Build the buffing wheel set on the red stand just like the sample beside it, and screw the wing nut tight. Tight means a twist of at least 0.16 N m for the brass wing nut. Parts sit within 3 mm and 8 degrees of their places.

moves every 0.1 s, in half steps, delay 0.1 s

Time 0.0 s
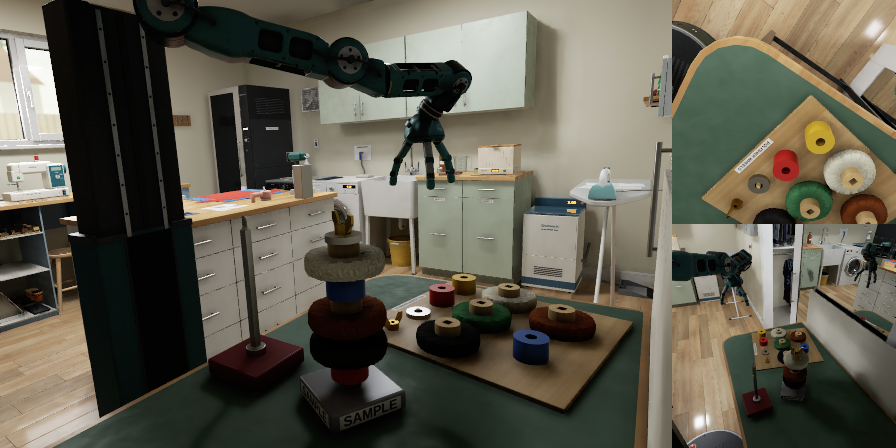C511 R552528515500600500584500446148t500416653i573542653m427542653e505462485

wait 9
Rt500501500i499499500m501499500
Rt500502499i493496501m507496501
Ri479488506m521488506
Rt500503500i479488505m521488505
Rt500506501i479488503m521488503
Rt500506501i479488501m521488501
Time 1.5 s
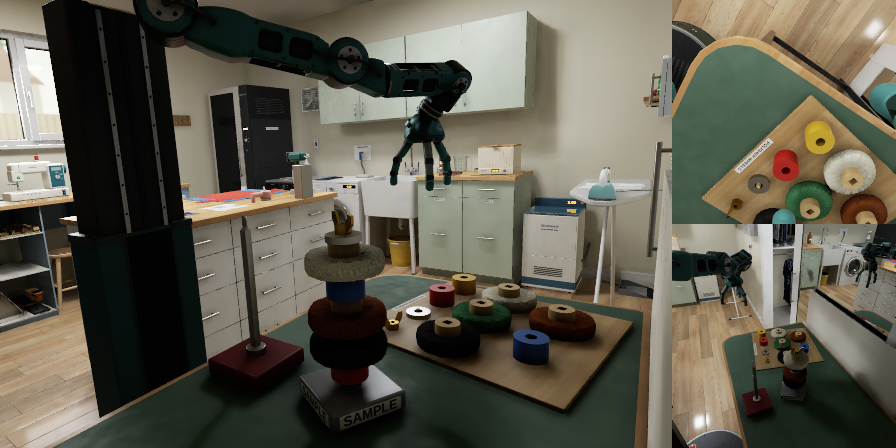C511 R552528515500600500584500446125t500418652i556533657m444533657e505462485

Rt500506500i480488499m520488499
Rt500508500i482490499m516491498
Rt500508500i484491499m511494497
Ri485492498m508496496
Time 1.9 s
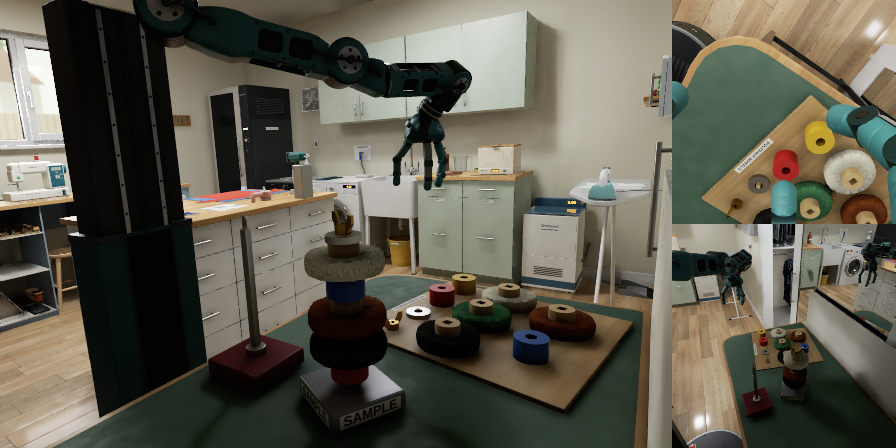C511 R552528515500600500584500446078t500429653i530518657m469518657e505462485

Ri485492497m506496496
Ri485492497
Ri488493497
R501500497t500498500i494497498
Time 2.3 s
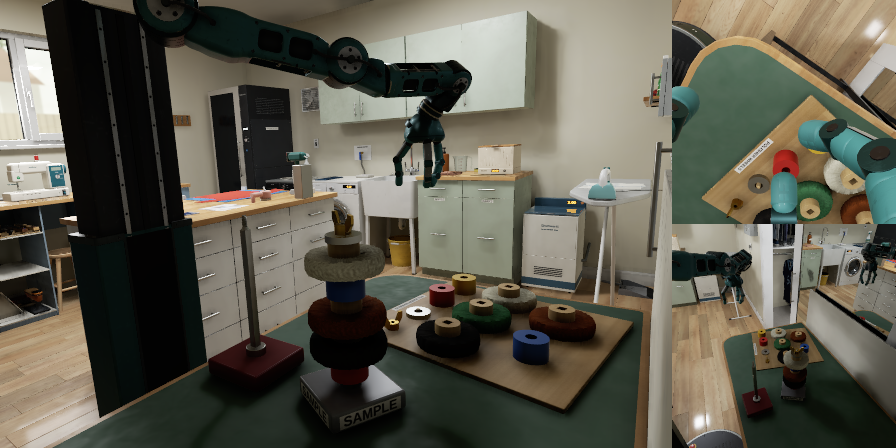C511 R552528515500600500584500446058t500433653i515509655m476514653e505462485

R508504486499502498500i496498498
R516510470500504496500i498499499
R528518444499506492500
R538524421500508489500
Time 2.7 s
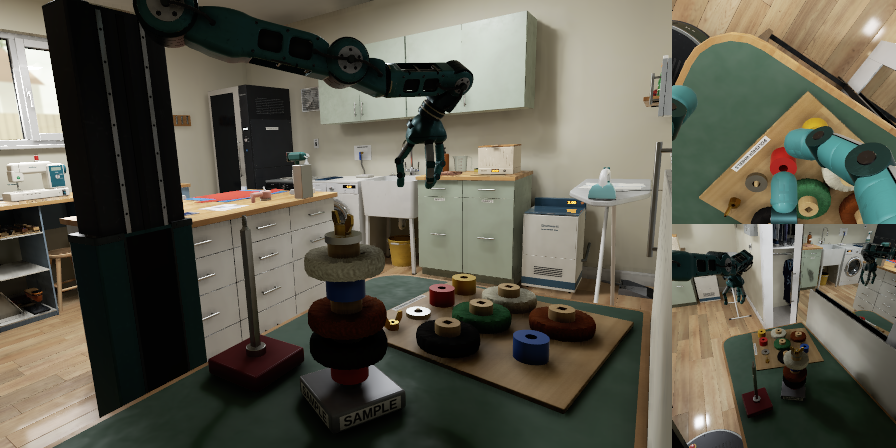C511 R554529512501600500584499445054t500431653i508505653m476514652e505463483

R543526406499510487500
R542526398499510485500
R540524397499510485500
R536522394497508486500
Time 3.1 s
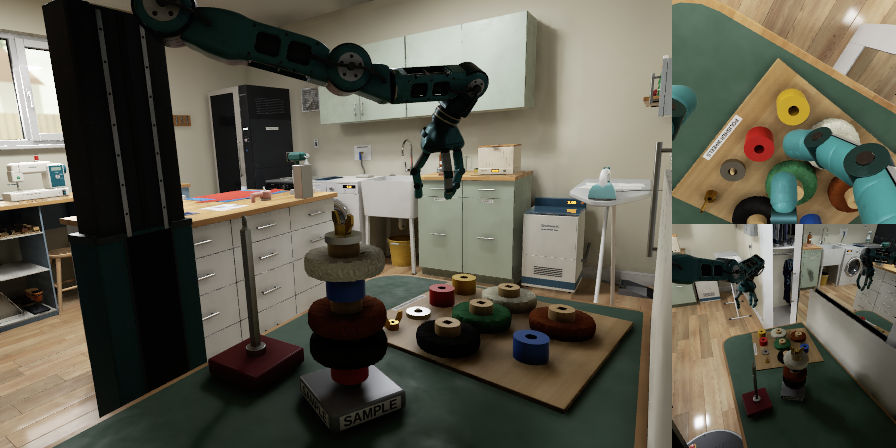C511 R563534491511599499579490440053t500431653i507504652m476514652e506470470

R532520393496508484500
R527518393496508484500
R524516390496508484500
R522512391494506485500
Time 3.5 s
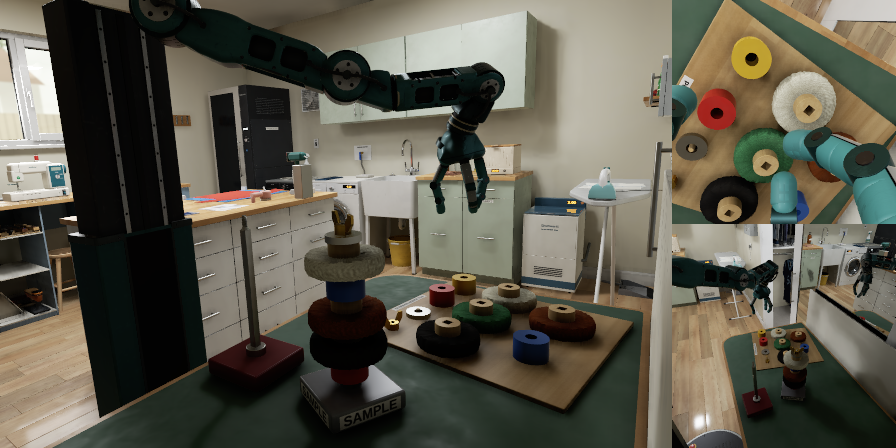C511 R569538472520598496575482436053t500431653i507504652m476514652e505474461

R516512387494504483500
R513508388494504483500
R508506388494504483500
R506502388492504484500
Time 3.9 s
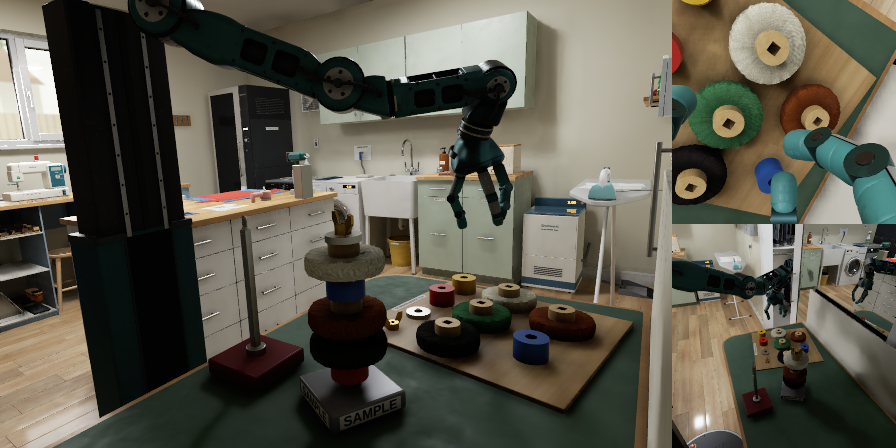C511 R573540449531595492570472434053t500431653i507504652m476514652e502478450

R499500387491502487500
R495498386491500487500
R490496386490500485500
R485494388490500485500
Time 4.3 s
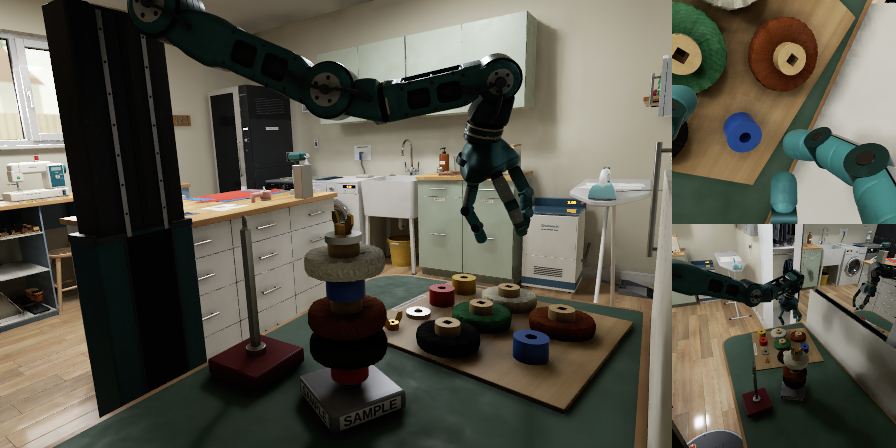C511 R574540426540591486565461435053t500431653i507504652m476514652e498482440

R481490389488500485500
R476488389487500488500
R473486392487498488500
R468484394485496489500
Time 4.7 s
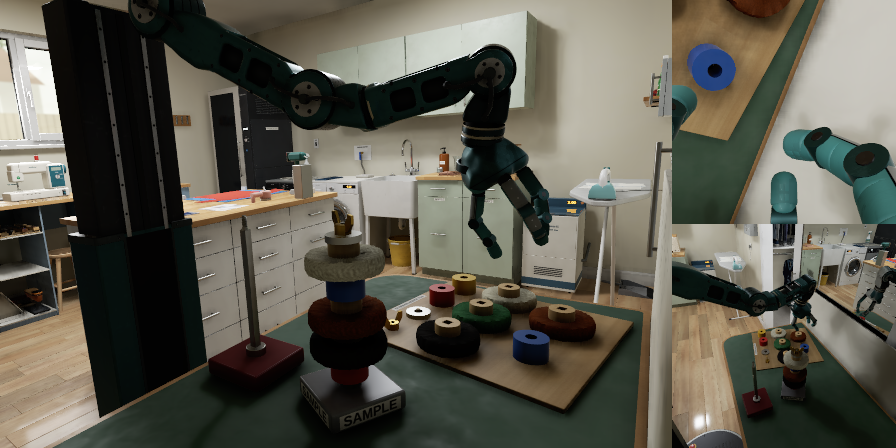C511 R570538402549585480561450439053t500431653i507504652m476514652e492486430

R462482395483496489500
R456480397483496489500
R450478399483496489500
R448476404482496492500
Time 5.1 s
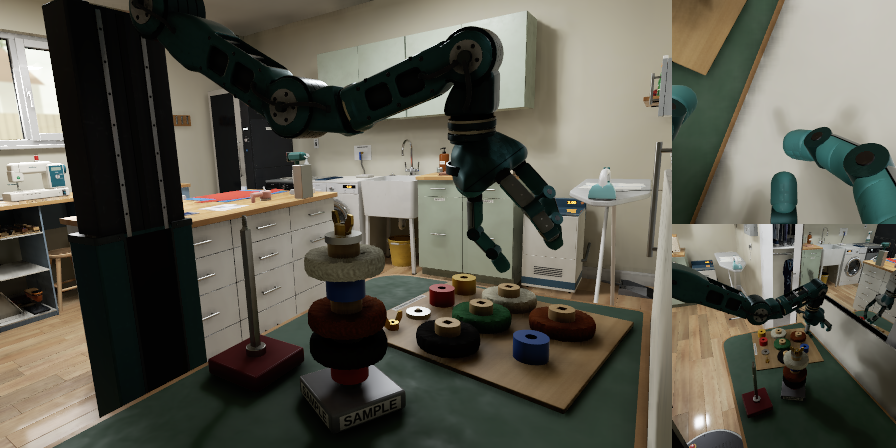C511 R563534380556578472558439447053t500431653i507504652m476514652e485489422

R442474406481494495500
R438474410481494495500
R432472413479492495500
R428472419478492498500
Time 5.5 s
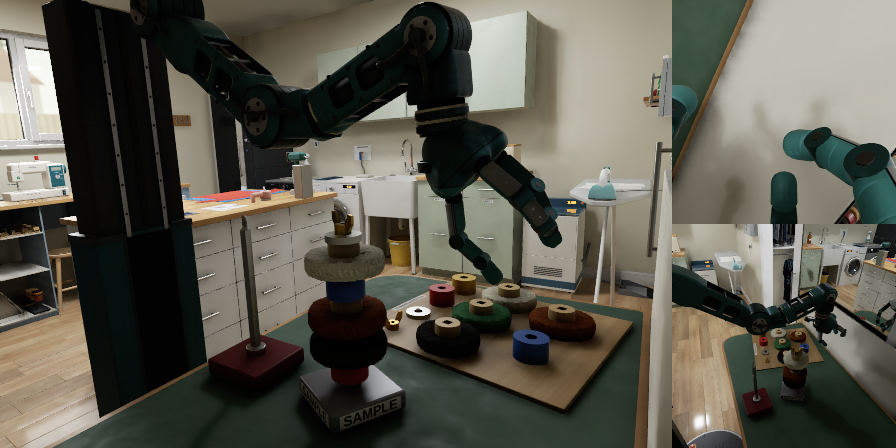C511 R549528359562570465557429459053t500431653i507504652m476514652e475493414

R423472423478492500500
R417472429479494502500
R413472435478494504500
R410470438476492505500
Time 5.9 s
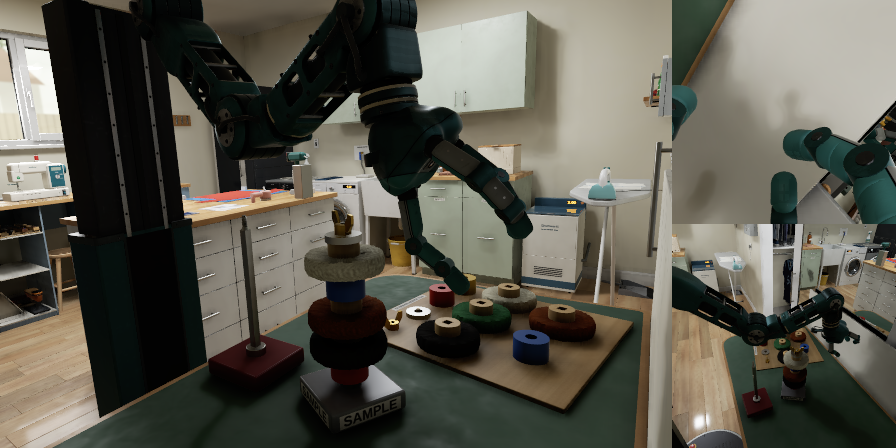C511 R535523345564565459559424472053t500431653i507504652m476514652e468496410

R406474444477492507500
R401474450478492509500
R399476460479492512500
R396476465478494515500
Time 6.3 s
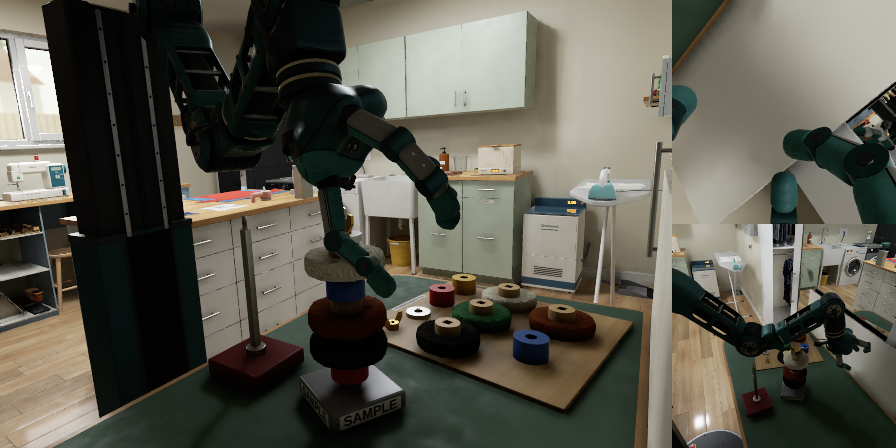C511 R513517332564560452564424490053t500431653i507504652m476514652e457501407

R393480473479494517500
R391480478481494518500
R390484487482496520500
R390486493483496522500
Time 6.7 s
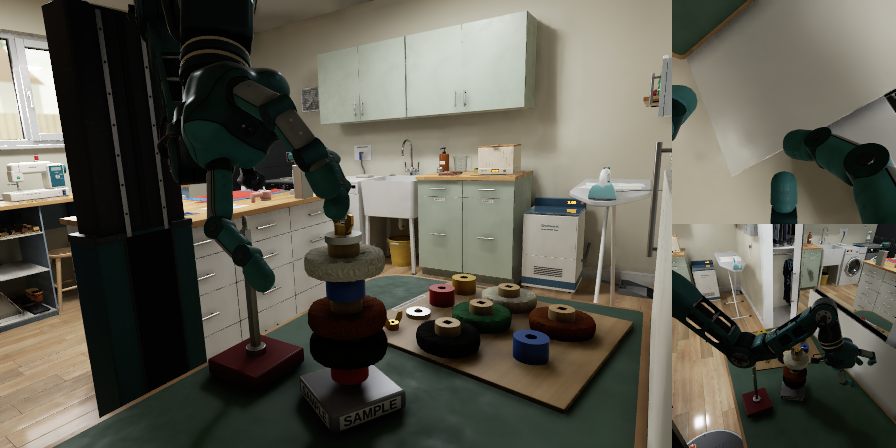C511 R494513327560560447572431502053t500431653i507504652m476514652e450504407

R389490502485498523500
R389488506486498525500
R390492515488500524500
R390494521489502526500
